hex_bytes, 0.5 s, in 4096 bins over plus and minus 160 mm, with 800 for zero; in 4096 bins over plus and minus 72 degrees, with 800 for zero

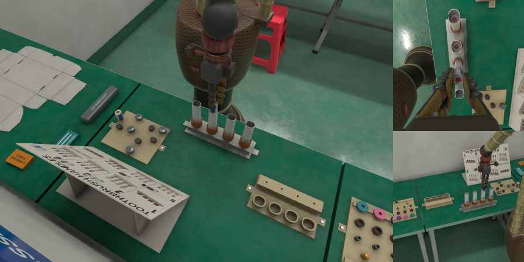R 47 582 496, 0 100 0, -47 0 -88, 19. Base. Camera 787, -1 84 55, 100 2 0

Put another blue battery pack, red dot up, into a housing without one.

8097FF895800800800EF3800800800
